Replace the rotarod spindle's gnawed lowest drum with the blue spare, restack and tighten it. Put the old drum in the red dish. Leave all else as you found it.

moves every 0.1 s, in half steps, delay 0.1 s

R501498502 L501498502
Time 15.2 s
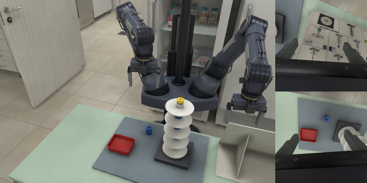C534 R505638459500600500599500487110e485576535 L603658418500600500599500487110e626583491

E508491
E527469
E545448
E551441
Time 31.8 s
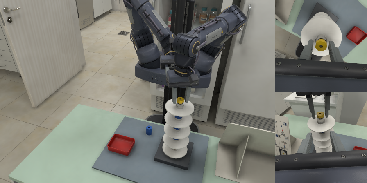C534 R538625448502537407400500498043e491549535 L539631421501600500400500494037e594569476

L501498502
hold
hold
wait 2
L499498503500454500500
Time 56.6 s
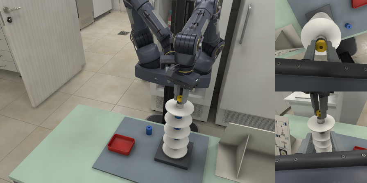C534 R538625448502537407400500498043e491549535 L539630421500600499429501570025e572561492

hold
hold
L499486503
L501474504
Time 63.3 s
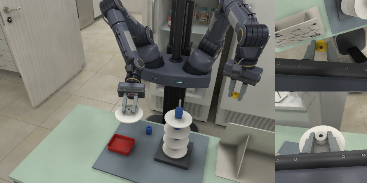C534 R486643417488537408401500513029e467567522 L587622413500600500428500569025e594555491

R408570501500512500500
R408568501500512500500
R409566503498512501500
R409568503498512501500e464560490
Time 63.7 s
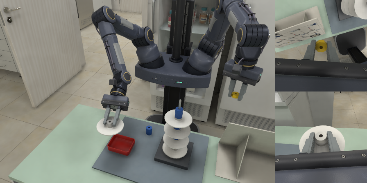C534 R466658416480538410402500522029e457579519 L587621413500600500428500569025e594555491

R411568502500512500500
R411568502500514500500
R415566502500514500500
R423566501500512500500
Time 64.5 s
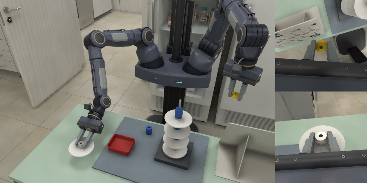C534 R433689416466537414407500536029e444607517 L587621413500600500428500569025e594555491

R501528502e503530490
hold
hold
hold
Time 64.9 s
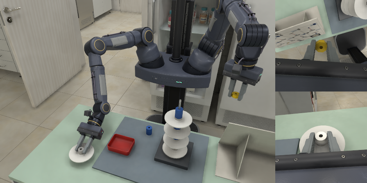C534 R432696416466537414407500536029e444614516 L587621413500600500428500569025e594555491

R501498502 L501498502
hold
R501506502
R503522501
R503528501
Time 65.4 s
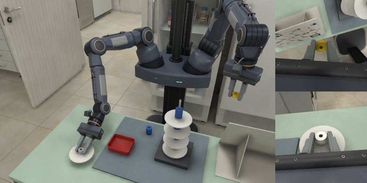C534 R432698416466537414407500536029e444614516 L587621413500600500428500569025e594555491

R501520502
R501508502
hold
R500498500500500500514
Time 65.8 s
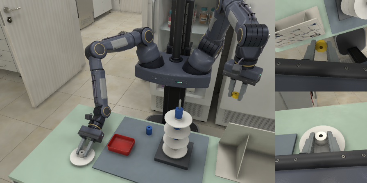C534 R432702416466537414407500536029e444619515 L587621413500600500428500569025e594555491

R500498500
hold
hold
hold
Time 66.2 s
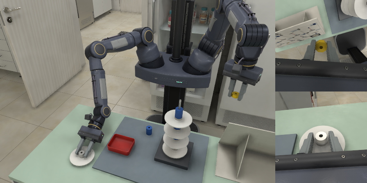C534 R432702415466537414407500536042e444619515 L587621413500600500428500569025e594555491

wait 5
R503498501
hold
hold
hold
R506476515
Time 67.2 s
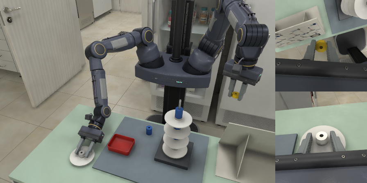C534 R432702415466537414407500536043e445619515 L587621413500600500428500569025e594555491

R513452529
R520426535e496422519
R529412536e505412518
R557418532500496500500e512418515
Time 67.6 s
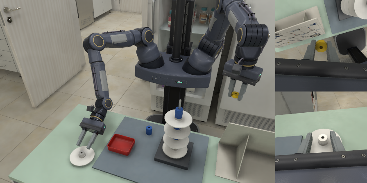C534 R436691421466537414407500536043e443609518 L587621413500600500428500569025e594555491

R587438525500490500500e519438505
R603446518500488500500e526446496
R603448518500490500500e529452493
R604452520500490500500e531456492
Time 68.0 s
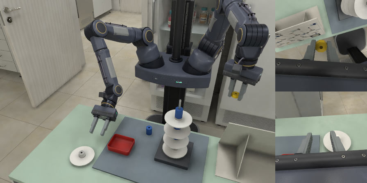C534 R453677426472537412405500530043e447594520 L587621413500600500428500569025e594555491

R607452521500488500500e534456493
R606450519500488500500e536458493
R606450519500488500500e538460492
R606450519500488500500e541462491
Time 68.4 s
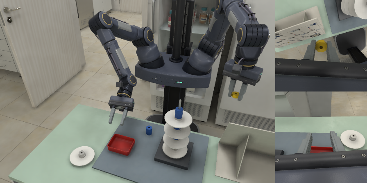C534 R476667431479538410403500522043e454584519 L587621413500600500428500569025e594555491

R604450520500488500500e542464492
R604452520500488500500e545466494
R603454518500488500500e547468493
R604456514500488500500
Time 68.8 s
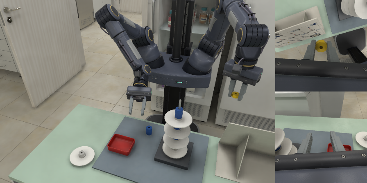C534 R498657435487538408401500513043e463575518 L587621413500600500428500569025e594555491

R608456508500488500500
R610460501500488500500
R609466495500488500500
R604472486500488500500
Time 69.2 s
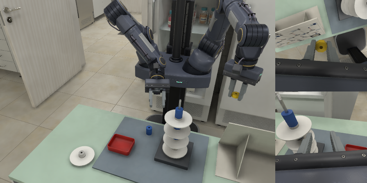C534 R521648436495538408400500505043e474570515 L587621413500600500428500569025e594555491

R593478479499488498500
R559492471
R530504467
R511504479
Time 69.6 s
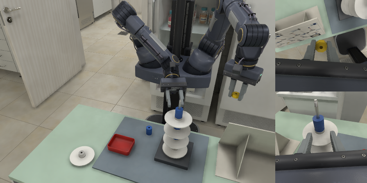C534 R538645430501538407400500499043e484571510 L587621413500600500428500569025e594555491

hold
R499498503
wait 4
R497500503
hold
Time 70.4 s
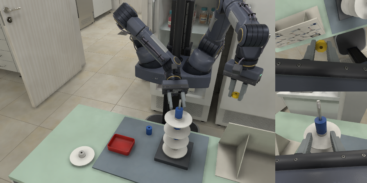C534 R539646428502538407400500498043e485572509 L587621413500600500428500569025e594555491

hold
hold
R500504477
R499510453499498503500
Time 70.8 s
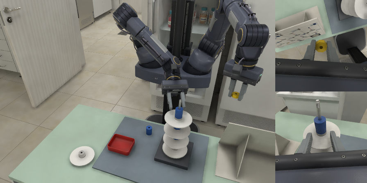C534 R539646428502538407400500498043e485572509 L587621413500600500428500569025e594555491

R498514451
R500514466500500500500
R498508484
R499502498
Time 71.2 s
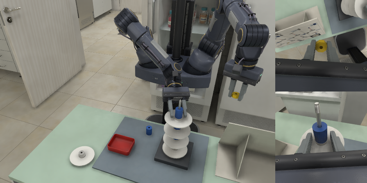C534 R539649419502538407400500498043e486577505 L587621413500600500428500569025e594555491

hold
R499498503500500500460
R499500503500500500460
R499500503500500500460
R501498502500500500461
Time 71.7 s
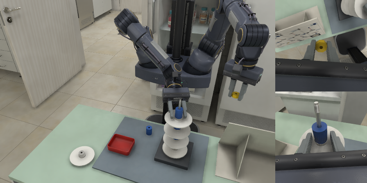C534 R539650418502538407400500498039e486578505 L587621413500600500428500569025e594555491

hold
R499498503
hold
hold
hold
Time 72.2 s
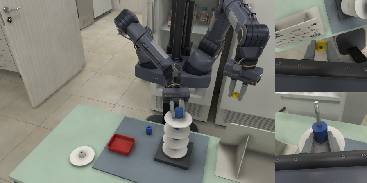C534 R539650418502538407400500498029e486578505 L587621413500600500428500569025e594555491

R499478503e505484509
R499456503
R499430503
R501414502
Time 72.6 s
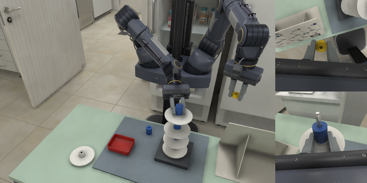C534 R539644418502538408400500498029e487574507 L587621413500600500428500569025e594555491

R501408502
R500414504
R499430503
R499448503
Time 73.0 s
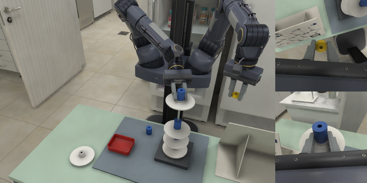C534 R539625419502538407400500498029e486564515 L587621413500600500428500569025e594555491

R487456505
R472458511
R443474518
R418498525
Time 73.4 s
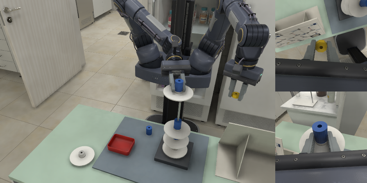C534 R535617420502538407400500498029e485559522 L587621413500600500428500569025e594555491

R406518528
R409532526498504501500
R413548525498510501500
R413564525500514500500
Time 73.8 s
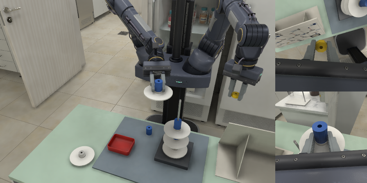C534 R515622425500537407400499500029e474557529 L587621413500600500428500569025e594555491

R418568525500514500500
R416572526500516500500
R415570524500516500500
R415570524500514500500
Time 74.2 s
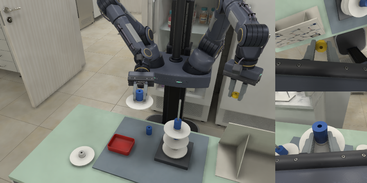C534 R497637430490538408401500511029e465563529 L587621413500600500428500569025e594555491

R416570526500514500500
R418570525500514500500
R418570525500514500500
R418570525500514500500e462550495
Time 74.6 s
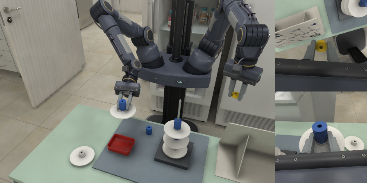C534 R479652434480538409402500521029e455572528 L587621413500600500428500569025e594555491

R418570525498514501500e464550497
R417570523498514501500
R418568525500514500500
R419568524500514500500
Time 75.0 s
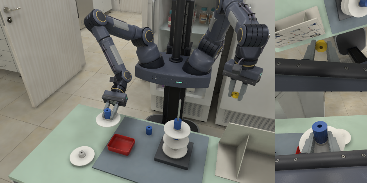C534 R461668439471537412405500531029e447583527 L587621413500600500428500569025e594555491

R425568522500516500500
R435570521500516500500
R453570516
R468570512e486562491
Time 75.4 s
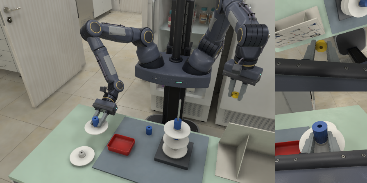C534 R445684443462537415409500541029e440596528 L587621413500600500428500569025e594555491

R486562508
R497550503
R501528502
hold
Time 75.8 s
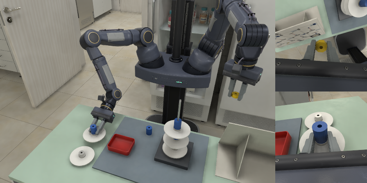C534 R442696444462537415409500541029e437608526 L587621413500600500428500569025e594555491

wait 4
R503496501
hold
hold
hold
R501514502
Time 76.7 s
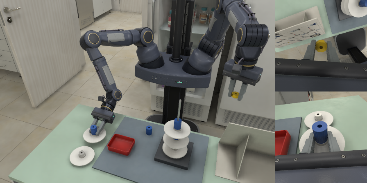C534 R442696444462537416409500541029e437609526 L587621413500600500428500569025e594555491

R501530502
R501526502
R501512502
R503504501
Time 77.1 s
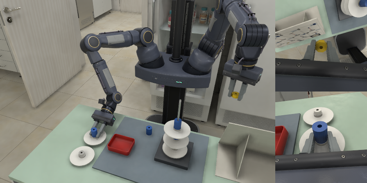C534 R442701444462537415409500541029e437613525 L586621413500600500428500569025e594555491

R503502501500500500514
hold
hold
hold
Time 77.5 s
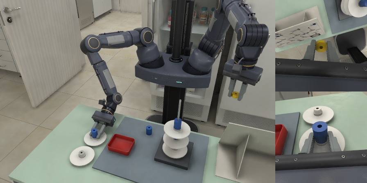C534 R443702444462537416409500541039e437614525 L587621413500600500428500569025e594555491

hold
hold
R508478514
R514454527
R521428533e502434516
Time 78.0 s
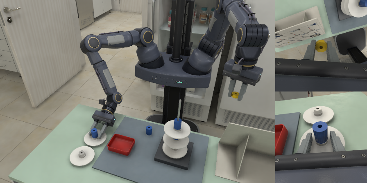C534 R443701445462537416409500541043e437613525 L586621413500600500428500569025e594555491

R530414529e510422515
R562426511500494500500e519438499
R589448492500488500500e526464479
R606462481500484500500e532480466
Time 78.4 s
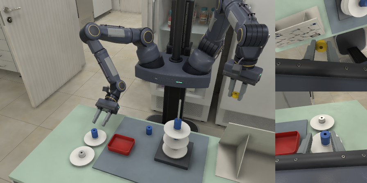C534 R451685450463538415408500540043e438598528 L587621413500600500428500569025e594555491

R609466477500484500500e538486460
R610468479500484500500e540488459
R608468480500486500500e544490458
R610468479500486500500e544490459
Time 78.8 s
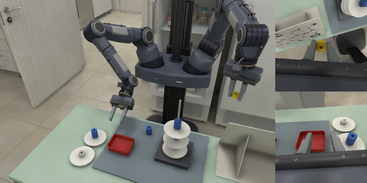C534 R474678446473538411404500529043e446594520 L587621413500600500428500569025e594555491

R610466479500484500500e548486462
R606468481500484500500
R608468480499486498500
R608468480499486498500
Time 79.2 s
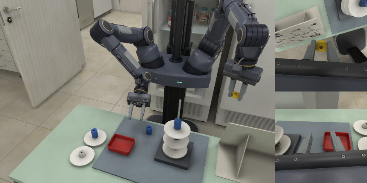C534 R497671441483538409402500518043e456592512 L587621413500600500428500569025e594555491

R608468480500484500500
R606466481500484500500
R604468481500486500500
R595472481500486500500e555490477
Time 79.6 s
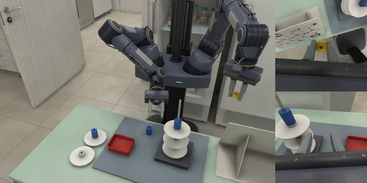C534 R521664437493538408400500507043e468590505 L587621413500600500428500569025e594555491

R582478479500486500500e547494482
R551490472e531504486
R526502467
R508504477
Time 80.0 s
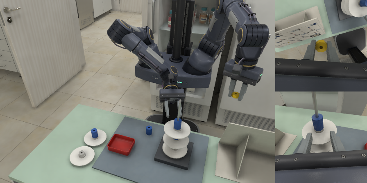C534 R538660431501538408400500499043e478589501 L587621413500600500428500569025e594555491

R502500495
hold
hold
hold
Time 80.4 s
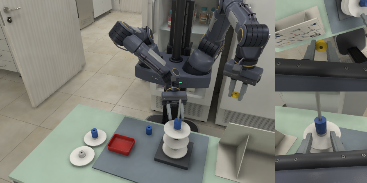C534 R539661428501538408400500499043e479590500 L587621413500600500428500569025e594555491

hold
R497498503
hold
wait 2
R500504477498498501500
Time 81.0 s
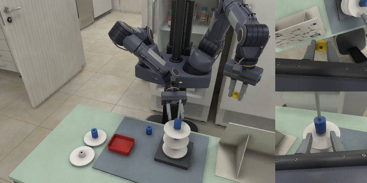C534 R539661428501538408400500499043e479590500 L587621413500600500428500569025e594555491

R499510453
R499514453
R500514468
R500510483
